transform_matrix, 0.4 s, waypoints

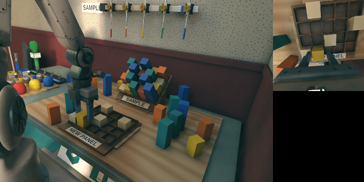R 371 133 71, 1 0 -100, 0 -100 0, 54. Base. Camera 10 -317 408, 79 49 -38, 55 -83 7
matrix: 1.000 -0.003 0.006 0.371 -0.003 -1.000 0.002 0.133 0.006 -0.002 -1.000 0.071; gripper: 0.054
base: 0.000 0.000 0.000

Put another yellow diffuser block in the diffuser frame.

matrix: 1.000 -0.030 0.006 0.378 -0.030 -1.000 0.002 0.114 0.006 -0.002 -1.000 0.109
